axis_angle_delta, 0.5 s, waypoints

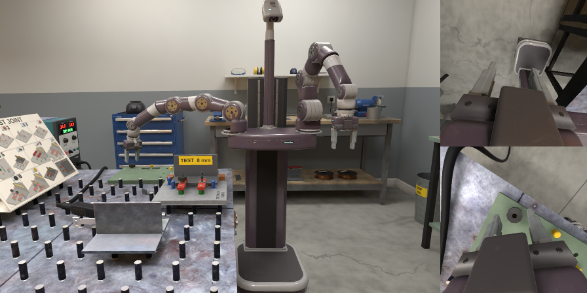R -108 -788 74, -21 -19 -96, -66 75 -1, 52. L 328 261 232, -1 0 -100, -3 -100 0, 65. Base. Camera 1570 -211 481, -98 -3 -19, -3 100 -2

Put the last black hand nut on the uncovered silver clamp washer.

right position: -0.1 0.1 -2.9; rotation: 0.04 -0.01 1.00 2.6
left position: 0.0 0.0 0.0
base: 0.0 0.0 0.0
